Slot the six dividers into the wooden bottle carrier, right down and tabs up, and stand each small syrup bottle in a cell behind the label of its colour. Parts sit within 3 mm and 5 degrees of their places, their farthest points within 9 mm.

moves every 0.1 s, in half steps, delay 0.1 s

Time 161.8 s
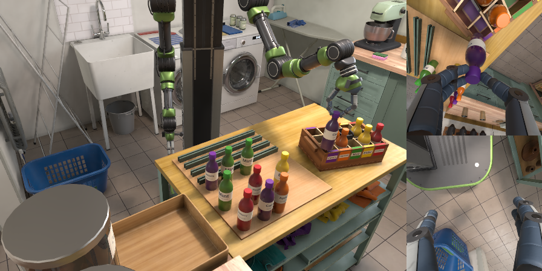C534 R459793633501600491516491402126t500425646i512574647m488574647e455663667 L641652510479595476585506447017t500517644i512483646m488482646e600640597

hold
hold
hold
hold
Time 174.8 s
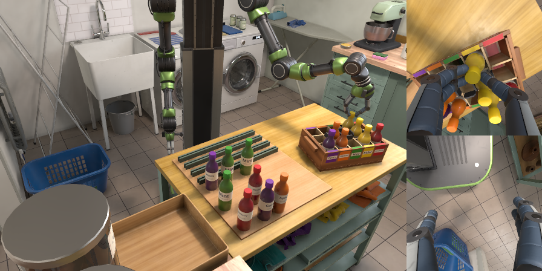C534 R459793633501600491516491402126t500425646i512574647m488574647e455663667 L679676553493600503596507473018t500517644i512482646m488483646e609648614

Lt500503500i500497500m500497500
L498502502t500504500i500496500m500496500
Lt500506500i500495500m500495500
Li500497500
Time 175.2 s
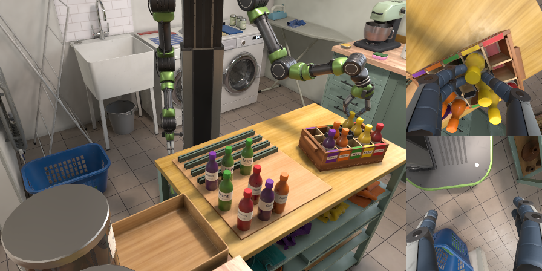C534 R459793633501600491516491402126t500425646i512574647m488574647e455663667 L679677553493600503596507473025t500521645i512479647m488480647e609648614

Lt500503501
hold
Lm500499500
hold
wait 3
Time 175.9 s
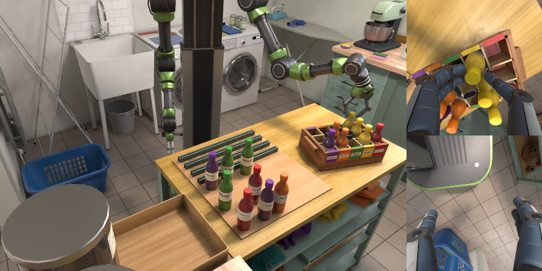C534 R459793633501600491516491402126t500425646i512574647m488574647e455663667 L679677553493600503596507473033t500526646i512476647m488475647e608648614

L498498502
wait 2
L494472499
L485448495500502500500t500502500i500498500m500498500
L451438479500506500500
L414446464500510500500
L384462450498514500500
